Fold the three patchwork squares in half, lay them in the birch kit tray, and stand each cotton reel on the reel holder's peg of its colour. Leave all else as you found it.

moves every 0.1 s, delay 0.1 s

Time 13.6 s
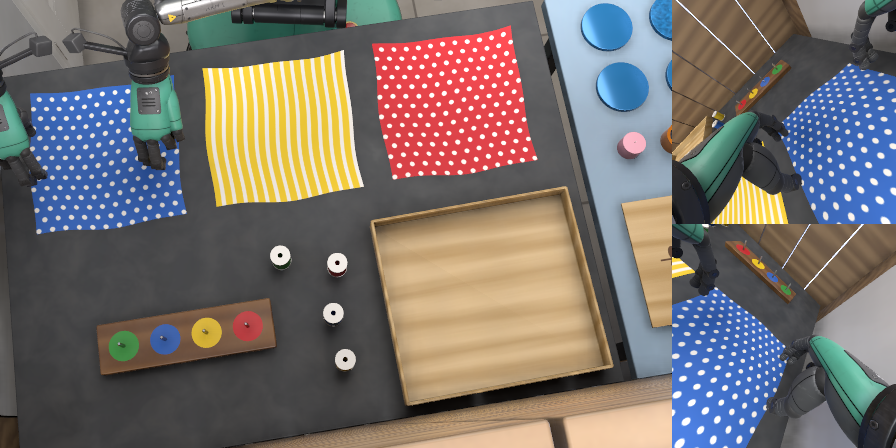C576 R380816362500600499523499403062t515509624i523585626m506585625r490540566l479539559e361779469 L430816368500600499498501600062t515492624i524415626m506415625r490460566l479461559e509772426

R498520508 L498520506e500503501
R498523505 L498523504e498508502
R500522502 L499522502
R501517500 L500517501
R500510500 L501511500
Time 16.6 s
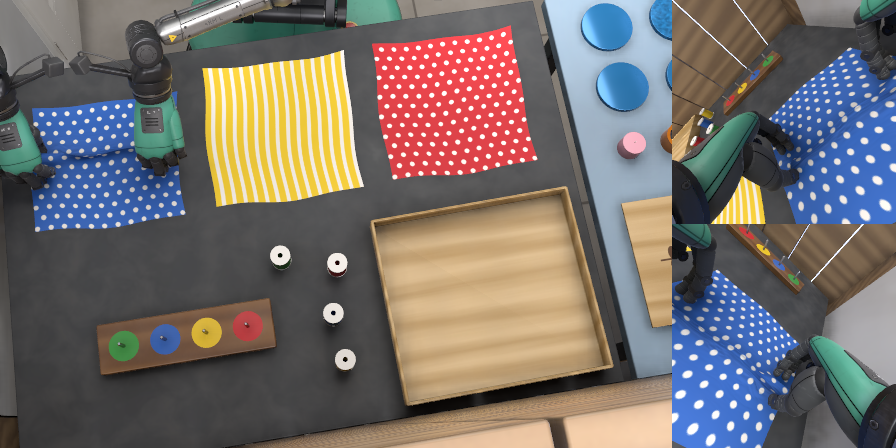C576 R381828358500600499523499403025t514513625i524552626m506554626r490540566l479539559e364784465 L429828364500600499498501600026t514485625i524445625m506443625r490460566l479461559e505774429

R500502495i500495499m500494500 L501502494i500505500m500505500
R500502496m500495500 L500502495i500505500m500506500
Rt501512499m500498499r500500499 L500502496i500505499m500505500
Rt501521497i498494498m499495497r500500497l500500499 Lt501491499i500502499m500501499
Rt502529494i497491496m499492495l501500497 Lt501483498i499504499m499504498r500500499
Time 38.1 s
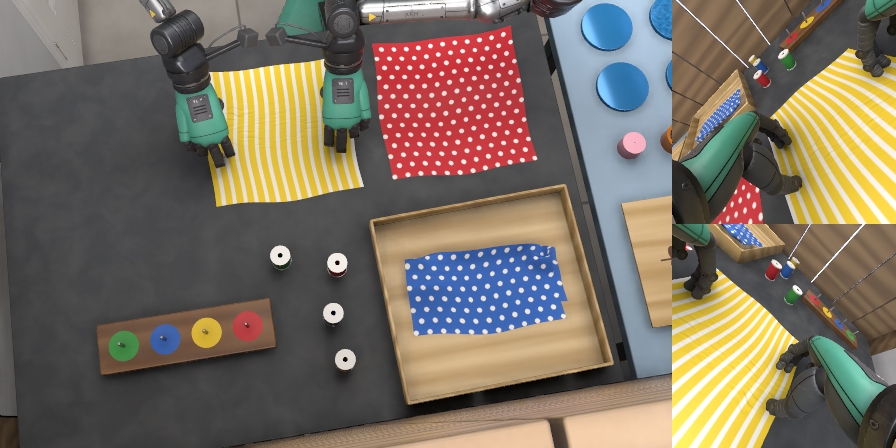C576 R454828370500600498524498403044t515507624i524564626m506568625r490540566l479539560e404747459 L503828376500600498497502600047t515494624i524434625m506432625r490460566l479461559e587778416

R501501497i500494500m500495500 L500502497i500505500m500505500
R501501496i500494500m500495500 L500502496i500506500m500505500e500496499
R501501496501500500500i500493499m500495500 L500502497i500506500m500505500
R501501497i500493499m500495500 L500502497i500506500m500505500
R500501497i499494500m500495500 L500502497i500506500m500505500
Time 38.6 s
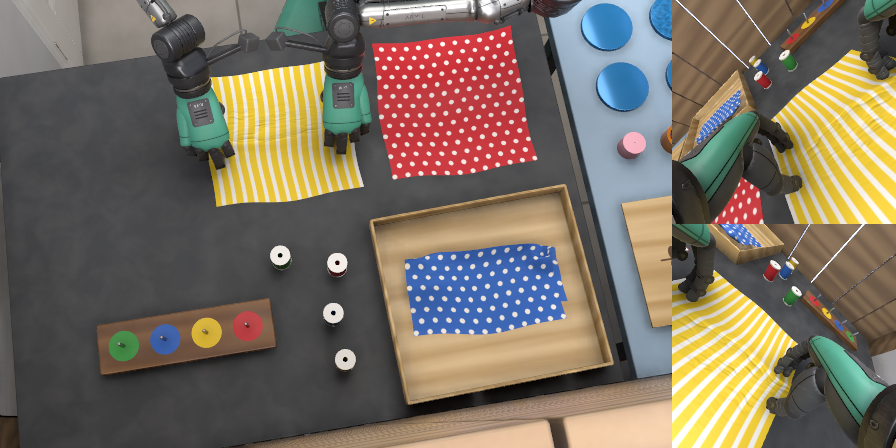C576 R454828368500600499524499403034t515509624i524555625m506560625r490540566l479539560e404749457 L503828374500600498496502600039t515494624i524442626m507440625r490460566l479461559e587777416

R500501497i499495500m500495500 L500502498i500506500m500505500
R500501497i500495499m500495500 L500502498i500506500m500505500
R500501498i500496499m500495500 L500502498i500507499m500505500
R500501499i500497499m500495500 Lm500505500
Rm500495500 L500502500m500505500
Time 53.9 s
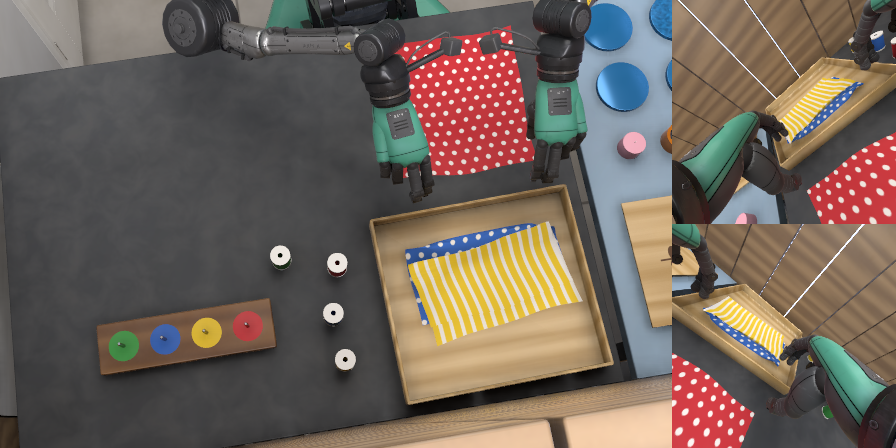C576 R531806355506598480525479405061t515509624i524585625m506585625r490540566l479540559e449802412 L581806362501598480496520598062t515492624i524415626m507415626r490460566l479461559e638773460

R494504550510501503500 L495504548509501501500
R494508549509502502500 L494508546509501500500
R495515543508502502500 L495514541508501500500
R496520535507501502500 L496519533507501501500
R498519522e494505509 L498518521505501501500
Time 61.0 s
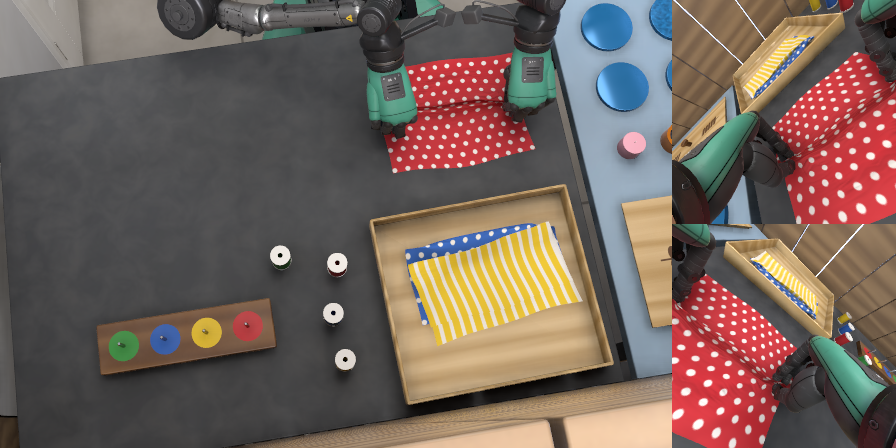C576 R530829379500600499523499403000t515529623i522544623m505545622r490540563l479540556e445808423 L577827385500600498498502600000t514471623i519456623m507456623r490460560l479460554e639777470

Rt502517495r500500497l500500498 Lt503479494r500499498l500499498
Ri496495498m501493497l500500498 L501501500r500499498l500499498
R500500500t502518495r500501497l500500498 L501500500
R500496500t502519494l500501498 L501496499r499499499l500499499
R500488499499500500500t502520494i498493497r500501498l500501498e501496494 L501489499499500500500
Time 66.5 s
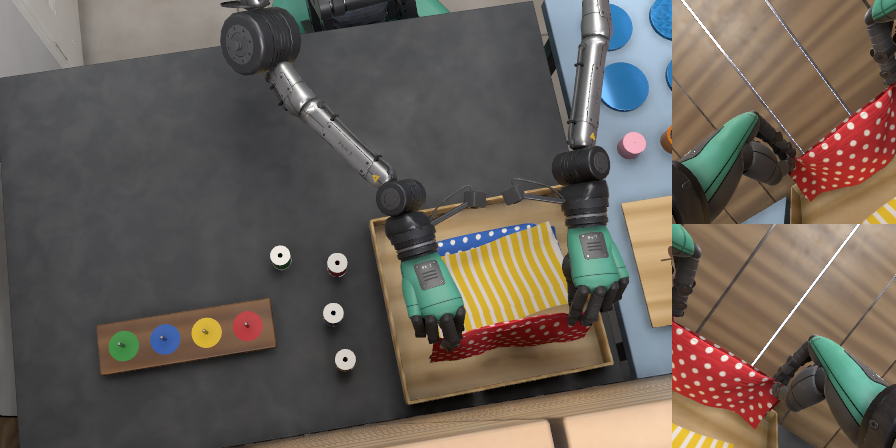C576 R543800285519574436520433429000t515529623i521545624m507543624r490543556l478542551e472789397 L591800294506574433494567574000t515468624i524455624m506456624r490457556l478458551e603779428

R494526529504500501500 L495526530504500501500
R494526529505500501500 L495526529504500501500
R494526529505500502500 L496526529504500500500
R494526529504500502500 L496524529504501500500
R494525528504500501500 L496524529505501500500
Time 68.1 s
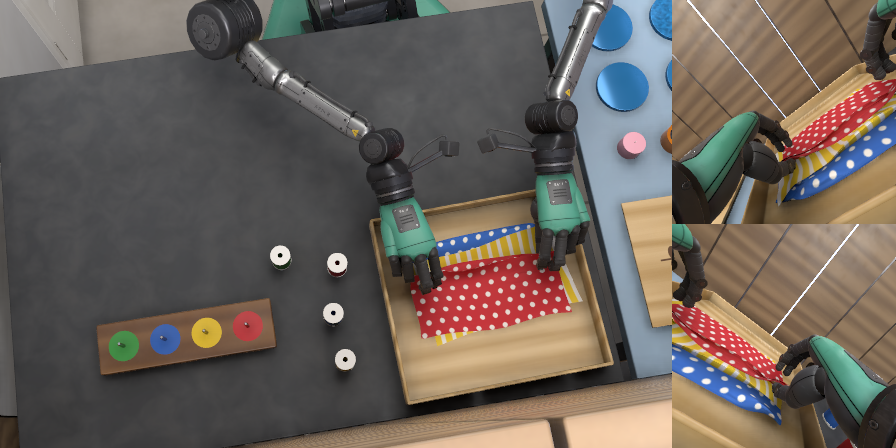C576 R538823311516582445523442421017t515531624i524563625m506563625r490540566l478540558e459803411 L587822319504582443493558582018t515469625i524437625m506437625r490460566l479461559e615793446

R499495507t500488500i500512500m500512500l501499501e493498499 L499495507t500511499i500489500m500489500
R498491512501500500500t500487500i500513500m500513500e491501502 L498491512t500514500i500487500m500487500e510497507
R497488517 L497487517
R496482516503500501500 L497482516503500500500
R497475511507500502500 L498475511508500500500
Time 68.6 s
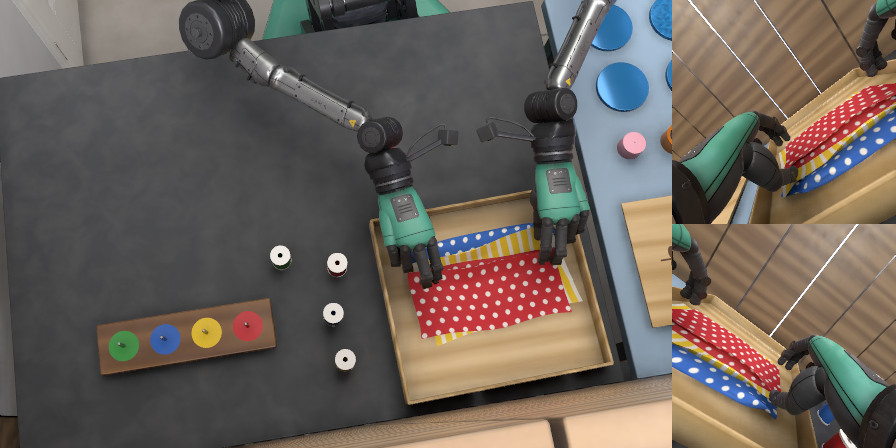C576 R537819316516583446523444421044t515518624i524577626m506577625r490540566l479539559e454803412 L586818325504582443493557582045t515483624i524423625m506423625r490460566l479461559e620791450

R497469508512499504500 L500469509512500501500
R494467510516499505500 L501467512516500501500
R487471516516497506500 L504472522518500501500
R478481523516495506500 L508481534517500501500e519478507
R470489528516494506500 L512490544516500502500e522482516
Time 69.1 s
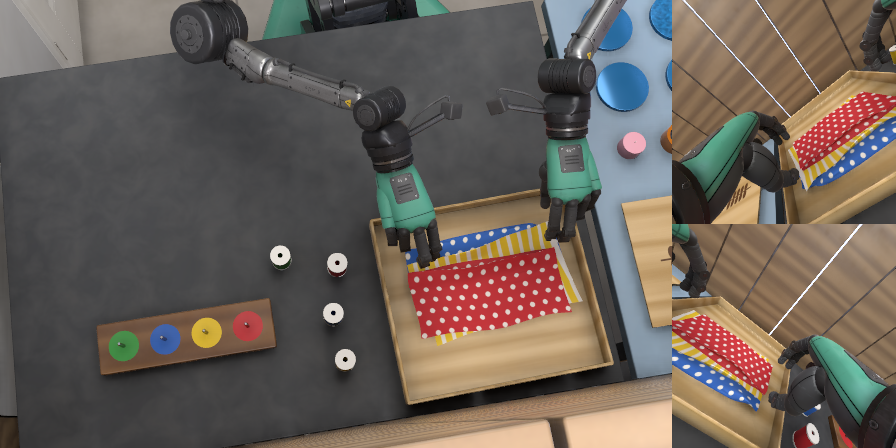C576 R532804324510594467529466411045t515517624i524577626m506577625r490540566l479539559e450795405 L587803335503594465492535593047t515484624i524423625m506423625r490460566l479461559e628779448

R465493531516494506500 L514493548516499502500
R465495531516493506500 L515495549516499502500
R468495529515494506500 L515496547516499501500
R475497523512495505500 L512497540514499501500
R484499514508497503500 L508497527510500501500
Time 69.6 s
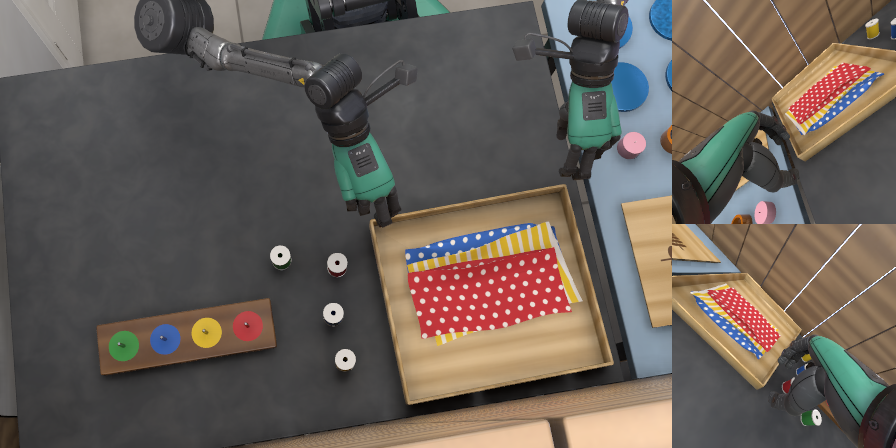C576 R515800341502600495541494409045t515517624i524577626m506577625r490540566l479539559e438790407 L594801361501600493491507599047t515484624i524423625m506423625r490460566l479461559e638772460

R492499506504499502500 L505499515506500501500
hold
L501500501
hold
hold
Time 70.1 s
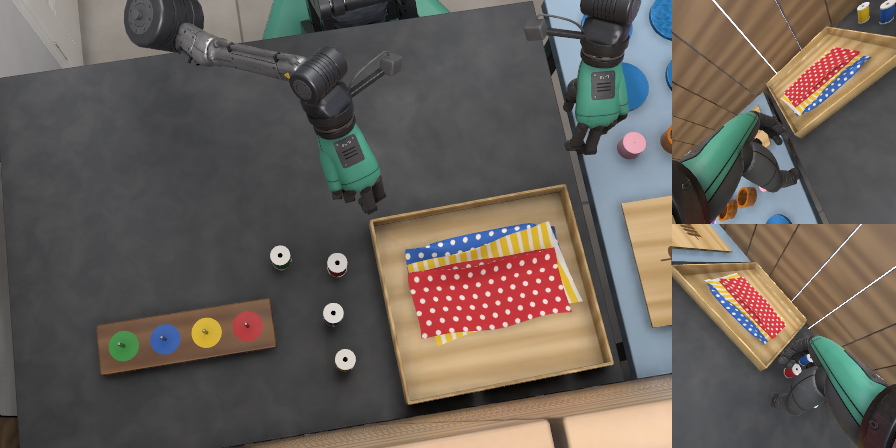C576 R511800344500600500543500410045t515517624i524577626m506577625r490540566l479539559e437790407 L595800367500600500490500600047t515484624i524423625m506423625r490460566l479461559e639771461

B500500505
B501500519
B502499537
B502499550
B502500554
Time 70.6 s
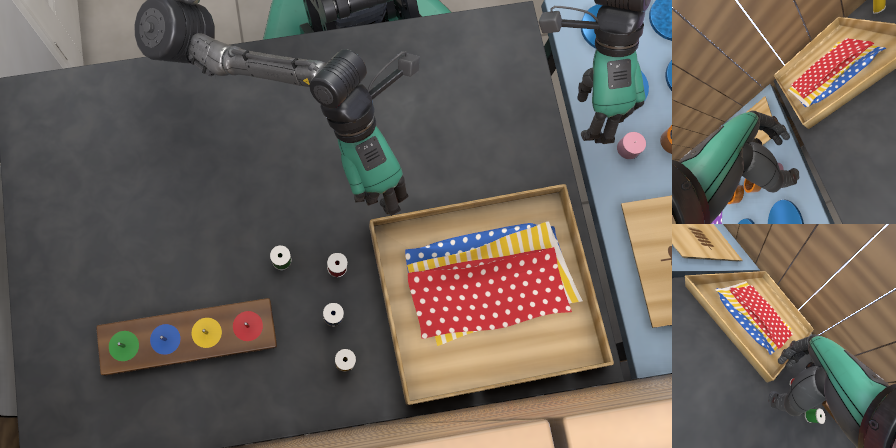C576 R525800343500600500551500414045t515517624i524577626m506577625r490540566l479539559e445790399 L606800374500600500481500598047t515484624i524423625m506423625r490460566l479461559e640771472

R500500501 B502500549
B502500536
B501500517
hold
hold
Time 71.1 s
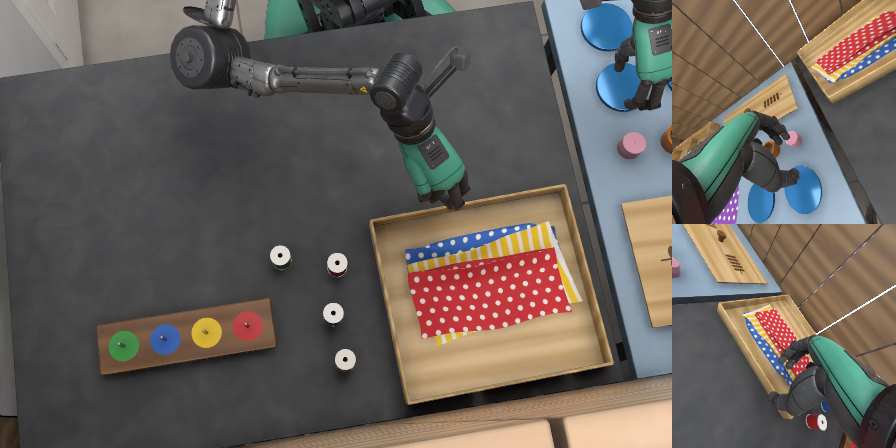C576 R541800344499600500560500420045t515517624i524577626m506577625r490540566l479539559e455790391 L618800384500600500470500596047t515484624i524423625m506423625r490460566l479461559e642771485

hold
hold
hold
R495500496500501500500
R488501491500503500500
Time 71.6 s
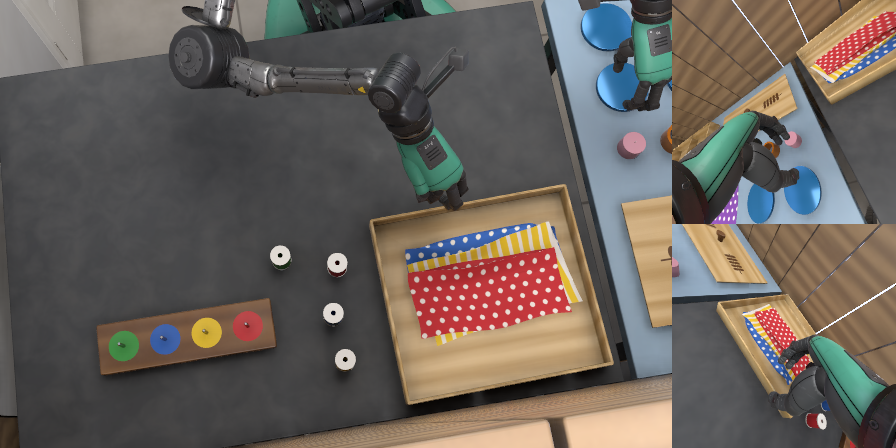C576 R540800343499600500560500420045t515517624i524577626m506577625r490540566l479539559e454790391 L618800384500600500470500596047t515484624i524423625m506423625r490460566l479461559e641771485

R477502483500506500500
R469503477500509500500
R463503472500511500500
R461504470500511500500
R460504470500511500500
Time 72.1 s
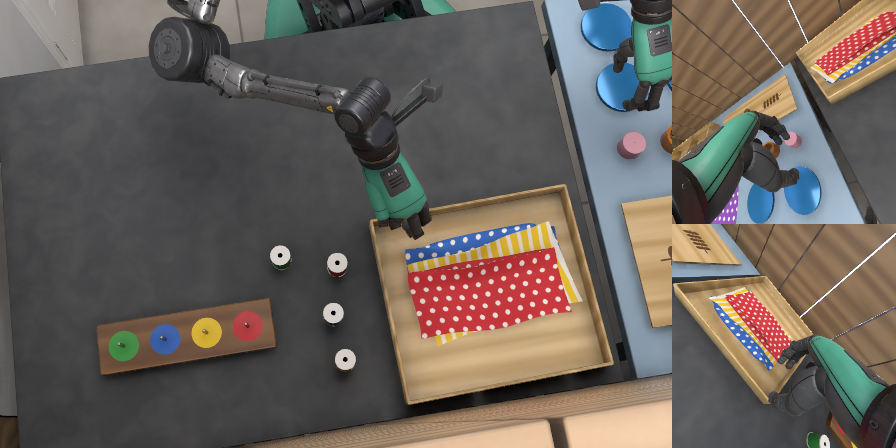C576 R523802331500600500546500411045t515517624i524577626m506577625r490540566l479539559e445788393 L618800384500600500470500596047t515484624i524423625m506423625r490460566l479461559e641771485

R460506470500511500500
R463512472499511500500
R467517475499510500500
R477517482500507500500
R487513490500504500500
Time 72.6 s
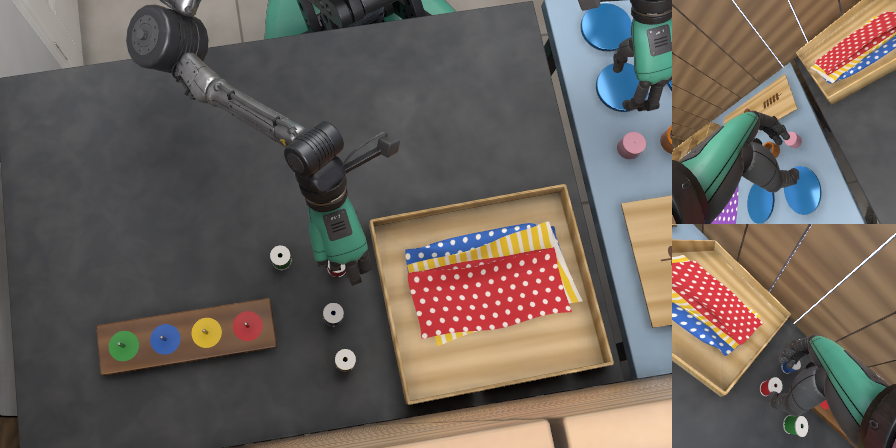C576 R505809317500600500529500404045t515517624i524577626m506577625r490540566l479539559e439786396 L618800384500600500470500596047t515484624i524423625m506423625r490460566l479461559e641771485

R494507496
hold
hold
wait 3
R500499501
hold
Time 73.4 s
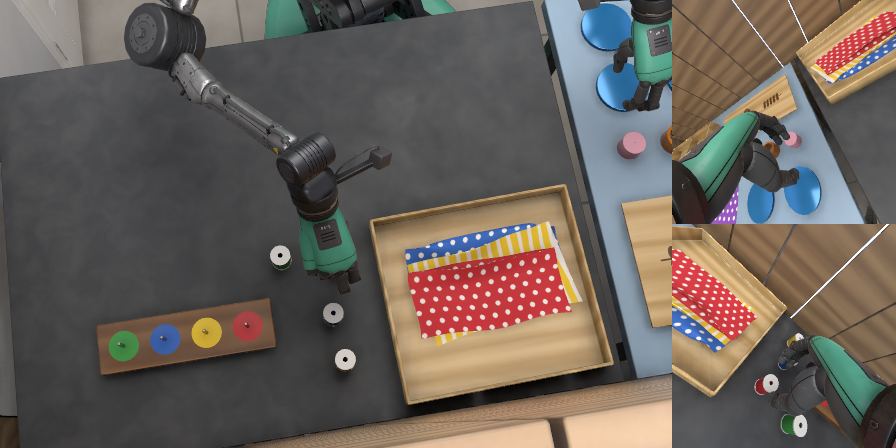C576 R504811316500600500528500404045t515517624i524577626m506577625r490540566l479539559e438787397 L618800384500600500470500596047t515484624i524423625m506423625r490460566l479461559e641771485

R500499501
hold
hold
R499505500
R499511500
R499519500
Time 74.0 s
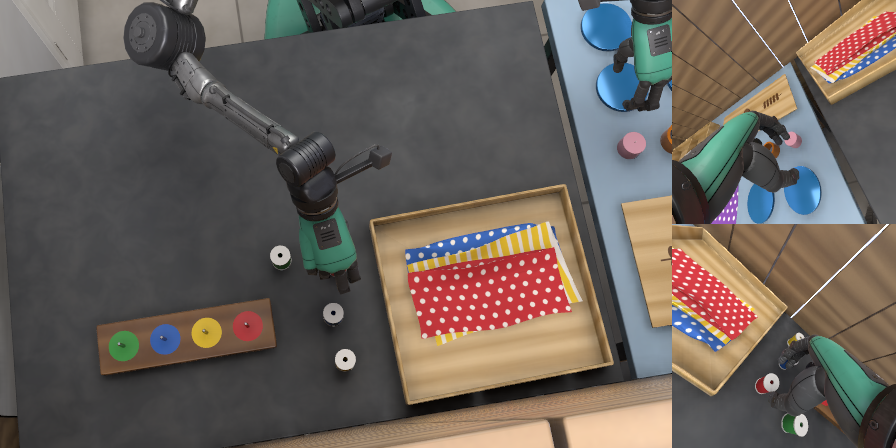C576 R503813316500600500528500404045t515517624i524577626m506577625r490540566l479539559e438787398 L618800384500600500470500596047t515484624i524423625m506423625r490460566l479461559e641771485

R500524500t500504500i500497500m500497500
R500524501t500506500i500494500m500495500
R500519501m500495500
R500511501t500505500i500494500m500495500
R500504500t500504500i500494500m500495500
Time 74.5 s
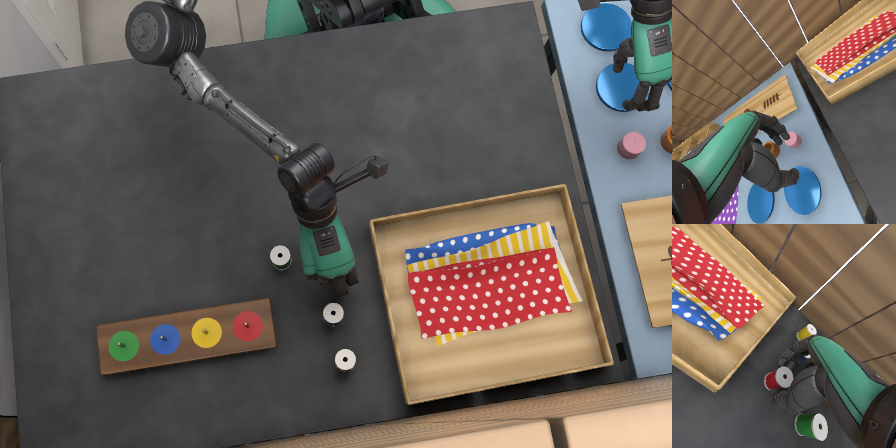C576 R503823316500600500528500404033t516523624i524571626m506572625r490540566l479539559e438790400 L618800384500600500470500596047t515484624i524423625m506423625r490460566l479461559e641771485

Rt499504500i500494500m500495500
Rt499504500i500494500m500495500
Rt500499500i500494500m500499500
Rt501505499i499497499m500498499
Rt502514496i499495498m500495498r500500498l500500498
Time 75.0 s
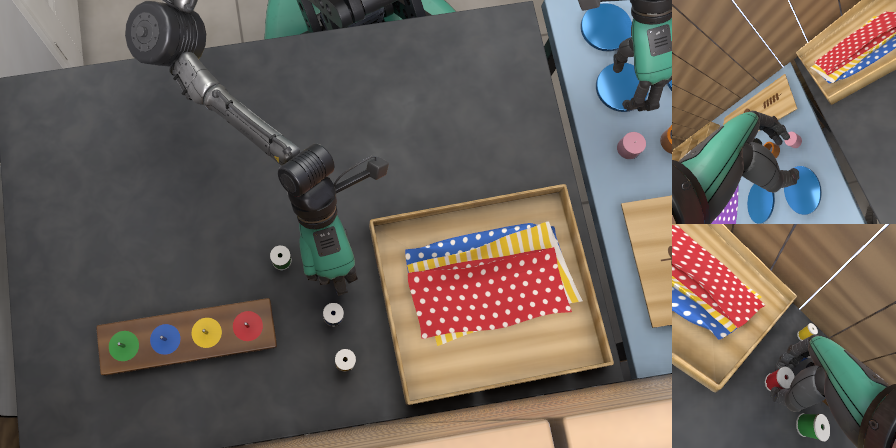C576 R503823316500600500528500404027t515524625i524564626m506567625r490540566l479539559e438790400 L618800384500600500470500596047t515484624i524423625m506423625r490460566l479461559e641771485

Rt502521494i498493497m500492497r500500497
Rt502516496i499494498m500494498r500500497l501500497
Ri499492498m500493498r500500497
Rt501515496r500500497l501501497
Rt501516496m500492497r500500497
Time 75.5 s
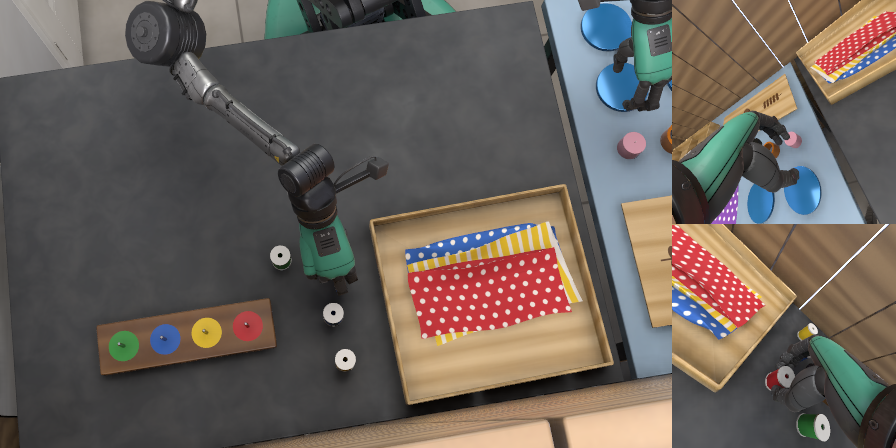C576 R503823316500600500528500404024t515527624i524565626m506567625r490540562l479539556e438790400 L618800384500600500470500596047t515484624i524423625m506423625r490460566l479461559e641771485

R500498500i498491497r500500497l500500498
R500493500t502517496r500501497l500500498
R500484500l500500498
R500471500t502518495m499492497r500501498l500501498
R499463500
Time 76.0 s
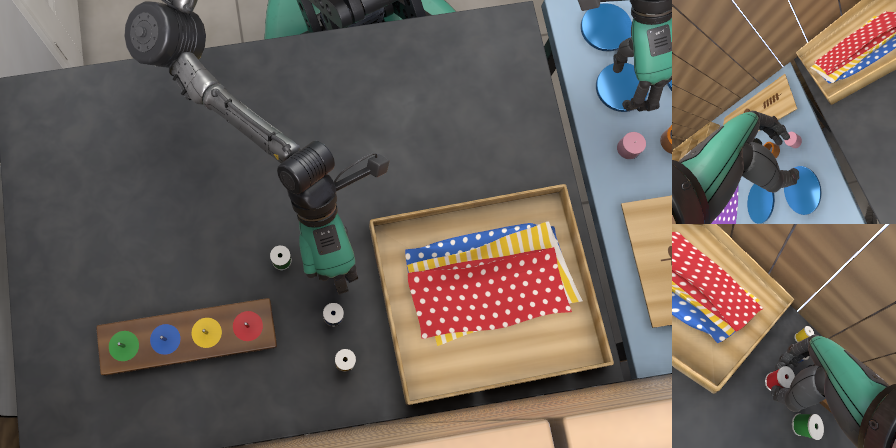C576 R503817316500600500528500404024t515527624i524564625m506567625r490541558l479540552e438788399 L618800384500600500470500596047t515484624i524423625m506423625r490460566l479461559e641771485

R494466496500501500500t502519494m500491497r499501498l500501499
R486475490500503501500i499490497m500491497l500501499
R474487482500505500500r500501499
R464495474500507500500t502519494i498490497r500502499e493489498
R458499470500509500500t502520494
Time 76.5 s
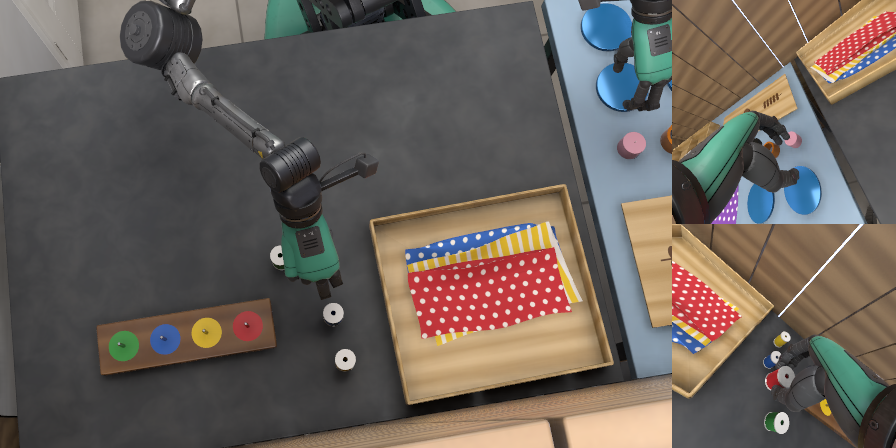C576 R493806309500600500521500402024t515527624i525564625m506567625r490542556l478541551e437783396 L618800384500600500471500596047t515484624i524423625m506423625r490460566l479461559e641771485

R456498469500510500500i498489497m500490496
R457498469500509500500
R459499470500509500500
R467502476499507501500
R477506484499505501500
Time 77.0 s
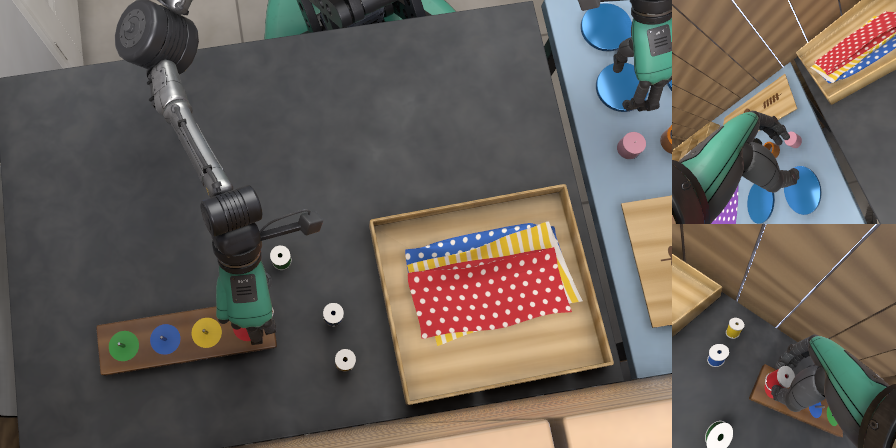C576 R471806293500600501505501400023t515527624i525564625m506567625r490543556l478541551e437779393 L618800384500600500470500596047t515484624i524423625m506423625r490460566l479461559e641771485

R489509492
R497509497
R500506500
hold
hold
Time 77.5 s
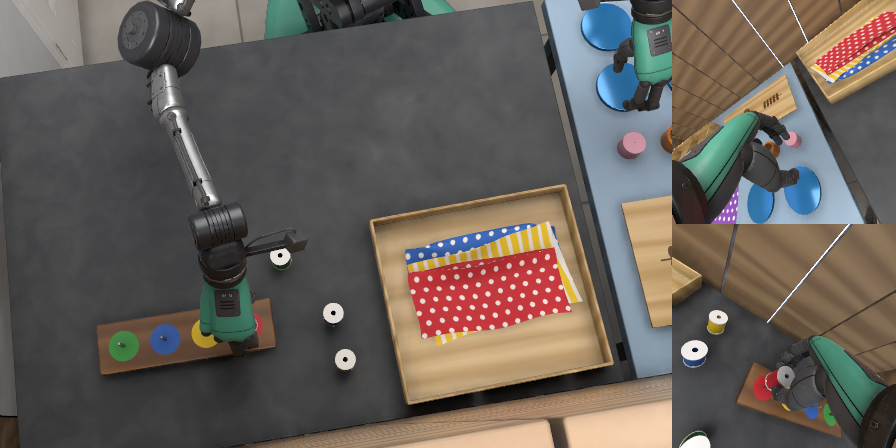C576 R468809291500600500503500400023t515527624i525564625m506567625r490543556l478541551e438780393 L618800384500600500470500596047t515484624i524423625m506423625r490460566l479461559e641771485

hold
R499502502
R498504504
R499505503
R499505501
R499505499
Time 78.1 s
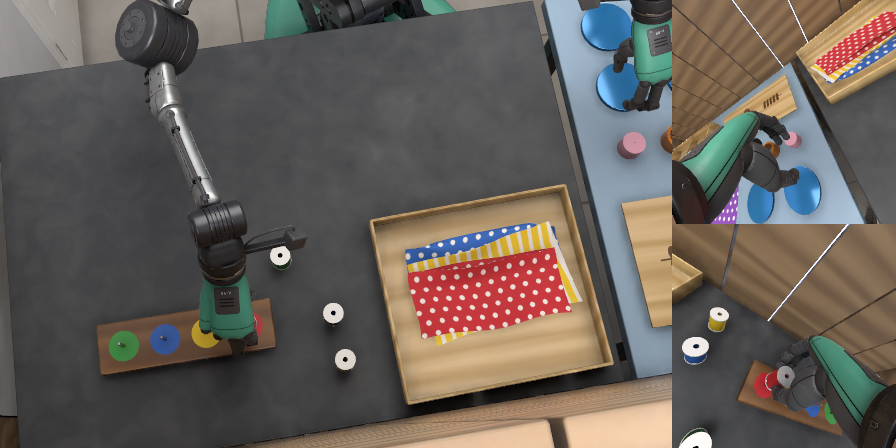C576 R468811292500600500503500400023t515527624i525564625m506567625r490543556l478541551e437780394 L618800384500600500470500596047t515484624i524423625m506423625r490460566l479461559e641771485

R498505499
R499506500
R500505501
R501503501
R501501500
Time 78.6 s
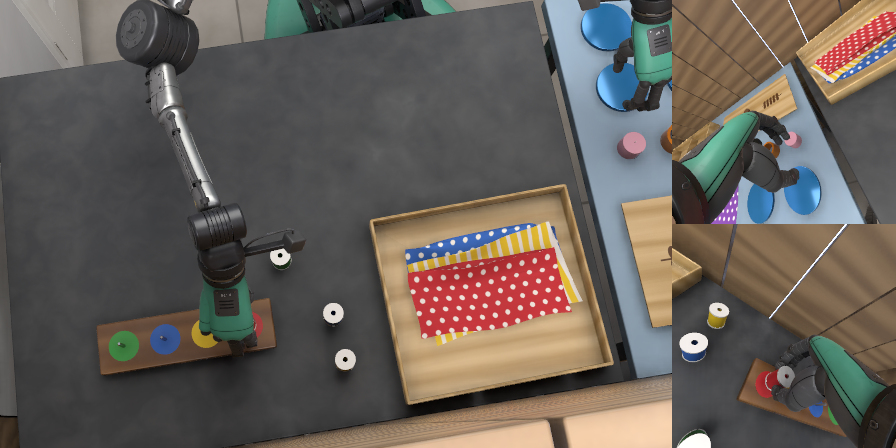C576 R467814292500600500503500400023t515527624i525564625m506567625r490543556l478541551e437781394 L618800384500600500470500596047t515484624i524423625m506423625r490460566l479461559e641771485

hold
hold
R500503500
R500507500t502516496i498492498m500492498
R500511501t501505499i499497499m500497499
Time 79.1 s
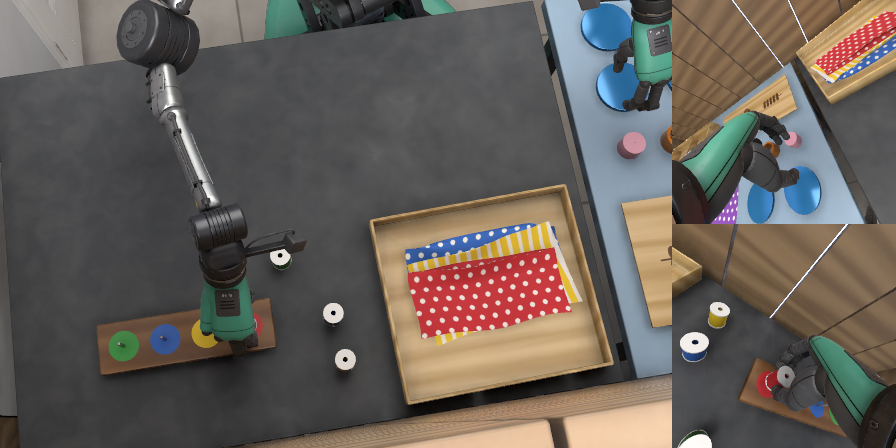C576 R468815292500600500503500400023t515527624i525564625m506567625r490543556l478541551e437782394 L618800384500600500470500596047t515484624i524423625m506423625r490460566l479461559e641771485

R500512500t500499500i500501500m500501500
R500508500t500499500
Rt500499500i500502500m500502500
Rt500498500i500503500m500502500
R499501500t500495500i500507500m500506500r500499501l500499501
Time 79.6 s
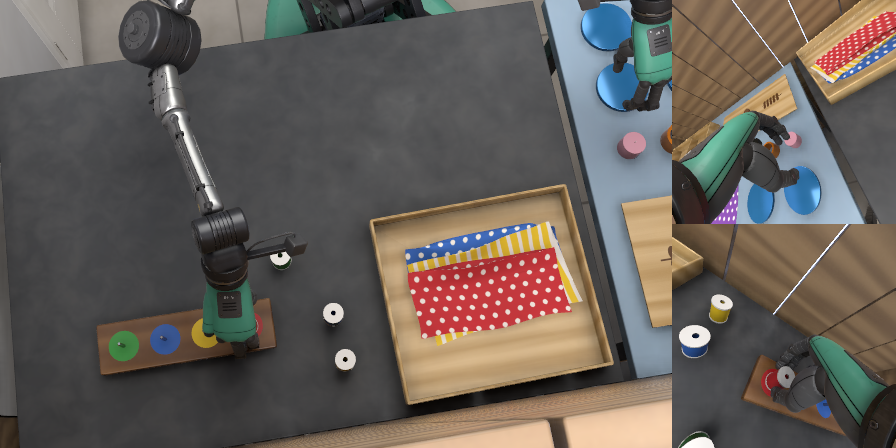C576 R468819292500600500503500400028t515524624i524567626m506569625r490543556l478541551e437783395 L618800384500600500470500596047t515484624i524423625m506423625r490460566l479461559e641771485

Rt500491500i500510500m500509500r500499502l501497503
R500500500t500493500m500507500r500498506l501498505
Rt500496500m500503500r500499504
Rr500497504
R500494500i499501500r500499505l500500502
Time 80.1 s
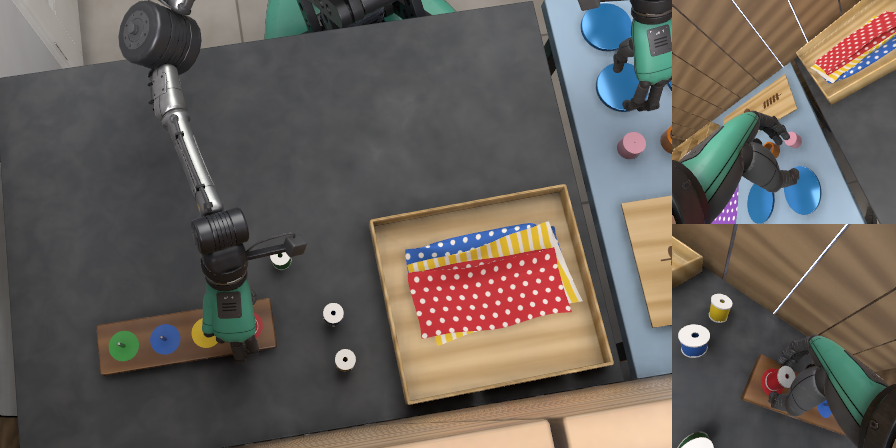C576 R468819292500600500503500400046t515516624i524577626m506577625r490541561l479539556e437783395 L618800384500600500470500596047t515484624i524423625m506423625r490460566l479461559e641771485

R500486500
R502477501r500501503l500500502
R505469501
R516472502500501500500l500500502
R530483504
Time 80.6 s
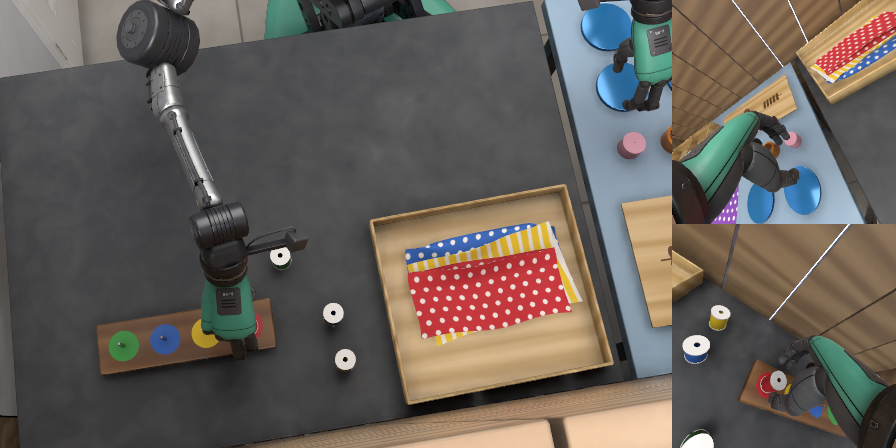C576 R469809292500600500503500400047t515516624i523578626m506577625r490540566l478539558e438780393 L618800384500600500470500596047t515484624i524423625m506423625r490460566l479461559e641771485

R542492505500502500500
R548495505500502500500
R550500506500502500500
R548507506
R537511505500501500500
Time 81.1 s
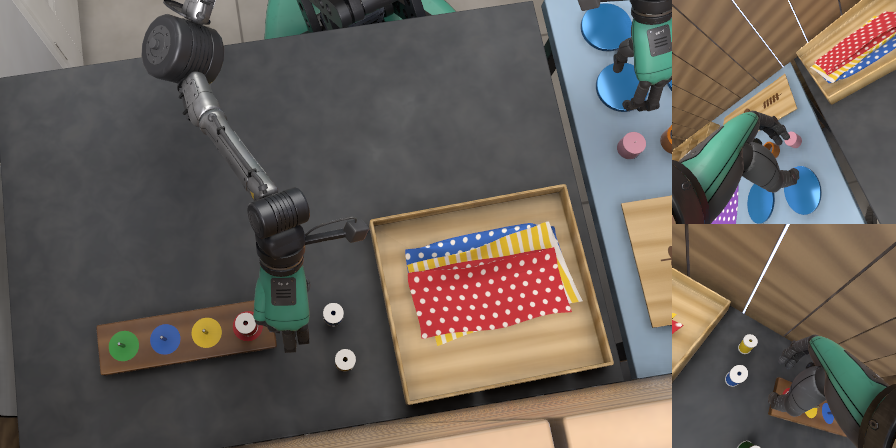C576 R493806295500600500499500400047t515516624i523578626m506577625r490540566l478539559e451783388 L618800384500600500470500596047t515484624i524423625m506423625r490460566l479461559e641771485

R523512503
R511508502
R504504501
hold
hold
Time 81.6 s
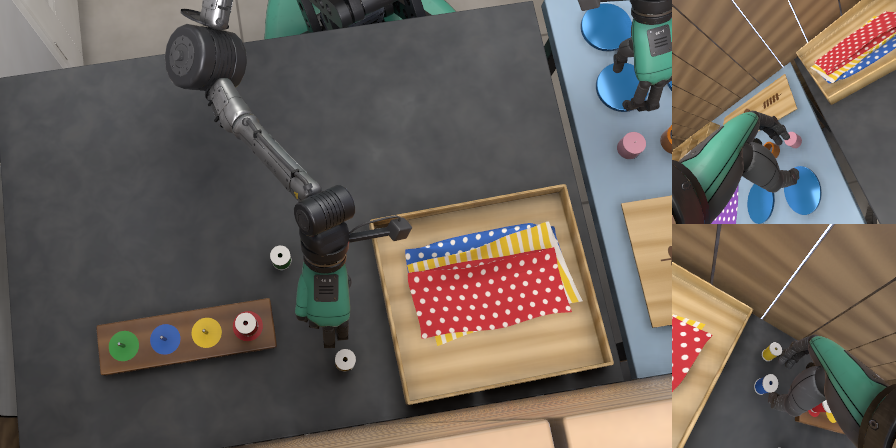C576 R502810296500600500499500400047t515516624i523578626m506577625r490540566l478539559e454785388 L618800384500600500471500596047t515484624i524423625m506423625r490460566l479461559e641771485

R499500500
R498504500e496499500
R498510500
R498519500
R499525500t500503500i500497500m500497500
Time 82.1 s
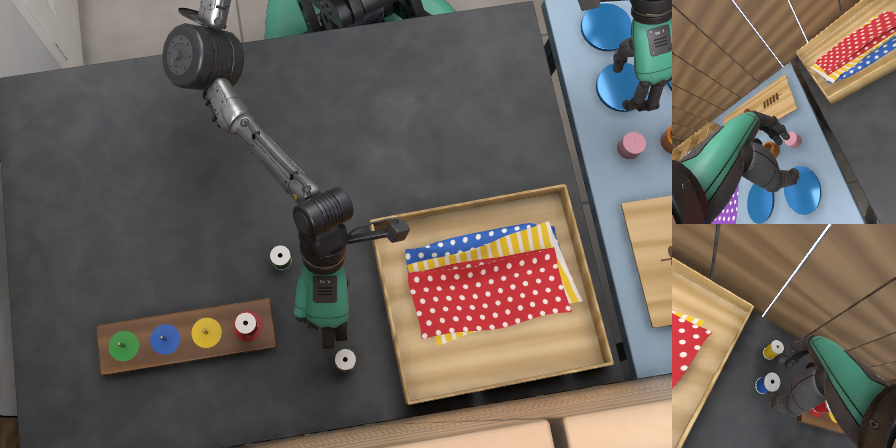C576 R501815296500600500499500400047t515516624i523578626m506577625r490540566l478539559e453786388 L618800384500600500470500596047t515484624i524423625m506423625r490460566l479461559e642772485

R500524501t500505500i500495500m500495500
R500518501t500505500i500495500m500495500
R500510500500501500500t500505500i500494500m500495500
R500503500t500504500i500494500m500495500
R500500500t500504500i500494500m500495500
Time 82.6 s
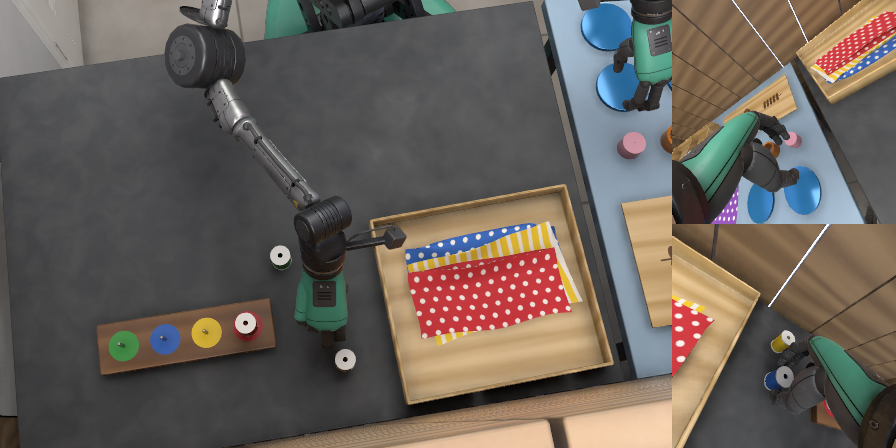C576 R501823296500600500498500400032t515522624i523569626m506570625r490540566l478539559e454788390 L618800384500600500470500596047t515484624i524423625m506423625r490460566l479461559e642771485

Rt500504500i500494500m500495500
Rt500504500i500494500m500495500
Rt500501500i500498500m500499500
Rt501509498i500496499m500497499r500500499l501500499
Rt501518495i499493497m500494497r500500497l501500497
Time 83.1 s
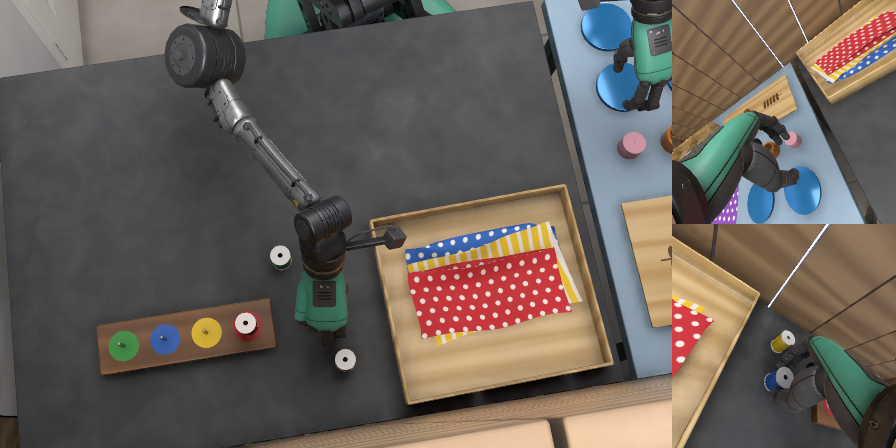C576 R501823296500600500498500400027t515524625i524565626m506566625r490540566l478539559e454788390 L618800384500600500470500596047t515484624i524423625m506423625r490460566l479461559e641772485

Rt502523493i498490496m499491496
Rr500500497l501500497
Rt502521494i498488497m500489496r500500497l501501498
Rm500489496l501501498
R500498500r500500497l500500498
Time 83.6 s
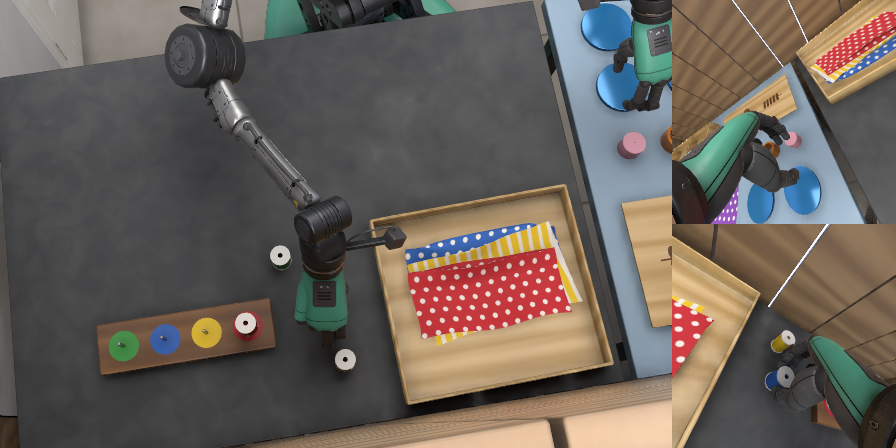C576 R501823296500600500498500400024t515526624i523565626m506566625r490540561l479540555e454788390 L618800384500600500470500596047t515484624i524423625m506423625r490460566l479461559e641772485

R500492500
R500484500r500501497l500500498
R500472500
R498463501
R493466500r499501498l500501499
